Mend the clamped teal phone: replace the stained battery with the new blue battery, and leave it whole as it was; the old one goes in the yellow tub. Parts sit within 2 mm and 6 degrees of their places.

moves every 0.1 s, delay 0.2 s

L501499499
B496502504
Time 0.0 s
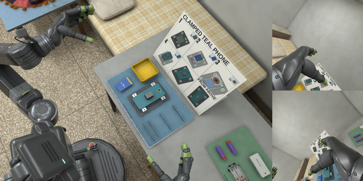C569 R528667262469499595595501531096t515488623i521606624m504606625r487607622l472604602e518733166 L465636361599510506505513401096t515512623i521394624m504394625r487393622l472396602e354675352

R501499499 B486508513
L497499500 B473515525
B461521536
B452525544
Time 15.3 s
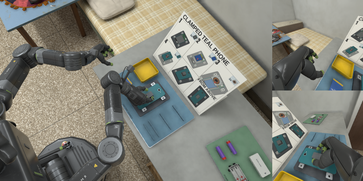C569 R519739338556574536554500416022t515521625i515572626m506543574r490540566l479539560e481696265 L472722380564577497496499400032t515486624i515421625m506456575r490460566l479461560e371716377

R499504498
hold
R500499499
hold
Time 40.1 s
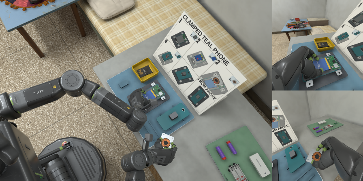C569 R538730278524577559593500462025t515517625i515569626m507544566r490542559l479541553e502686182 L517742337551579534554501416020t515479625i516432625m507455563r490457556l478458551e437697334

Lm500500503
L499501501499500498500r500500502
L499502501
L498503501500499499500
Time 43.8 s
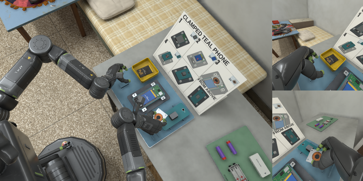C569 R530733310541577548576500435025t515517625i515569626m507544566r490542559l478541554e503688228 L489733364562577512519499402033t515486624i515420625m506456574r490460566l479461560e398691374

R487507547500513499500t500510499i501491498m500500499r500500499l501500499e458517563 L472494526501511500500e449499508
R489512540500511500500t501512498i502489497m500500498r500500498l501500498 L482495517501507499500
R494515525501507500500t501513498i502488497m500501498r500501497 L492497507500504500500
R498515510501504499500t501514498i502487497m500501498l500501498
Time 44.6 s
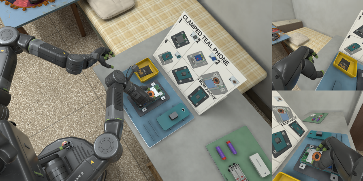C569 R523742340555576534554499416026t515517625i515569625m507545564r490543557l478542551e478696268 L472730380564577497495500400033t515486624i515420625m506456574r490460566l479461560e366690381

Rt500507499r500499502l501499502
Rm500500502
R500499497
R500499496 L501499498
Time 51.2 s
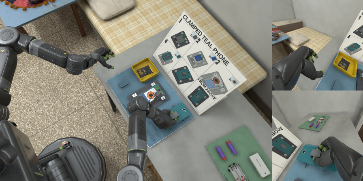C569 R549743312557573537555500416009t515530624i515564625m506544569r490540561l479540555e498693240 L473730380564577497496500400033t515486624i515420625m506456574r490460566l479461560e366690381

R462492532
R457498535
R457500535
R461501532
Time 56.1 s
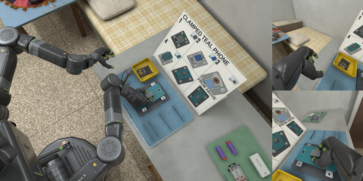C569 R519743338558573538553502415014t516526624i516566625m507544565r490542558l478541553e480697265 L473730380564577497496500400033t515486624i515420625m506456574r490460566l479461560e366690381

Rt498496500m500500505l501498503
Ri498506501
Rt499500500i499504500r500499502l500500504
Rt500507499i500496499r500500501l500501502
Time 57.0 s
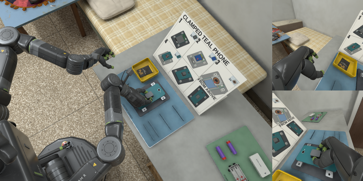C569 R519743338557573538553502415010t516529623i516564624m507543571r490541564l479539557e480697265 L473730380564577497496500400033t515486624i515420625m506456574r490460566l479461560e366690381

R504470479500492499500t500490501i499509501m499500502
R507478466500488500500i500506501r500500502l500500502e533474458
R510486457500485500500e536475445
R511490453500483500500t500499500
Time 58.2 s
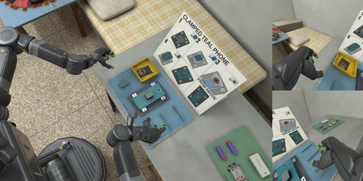C569 R527726298531571563589500455027t515518624i515576626m506543574r490540566l478539560e505679204 L473730380564577497496500400033t515486624i515420625m506456574r490460566l479461560e366690381

R501498496500499500500
R499499500
hold
hold
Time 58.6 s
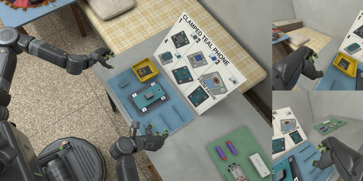C569 R528725293527571565593500462027t515518624i515576626m506543574r490540566l478539560e504679195 L473730380564577497496500400033t515486624i515420625m506456574r490460566l479461560e366690381

hold
hold
hold
hold
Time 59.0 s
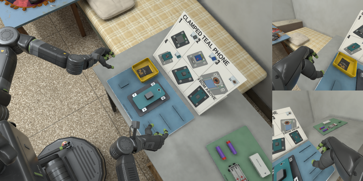C569 R528725293527571565593500462027t515518624i515576626m506543574r490540566l478539560e504679195 L473730380564577497496500400033t515486624i515420625m506456574r490460566l479461560e366690381

hold
hold
hold
hold
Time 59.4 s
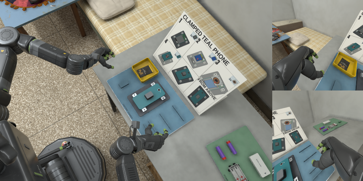C569 R528725293527571565592500462027t515518624i515576626m506543574r490540566l478539560e504679195 L473730380564577497496500400033t515486624i515420625m506456574r490460566l479461560e366690381

done
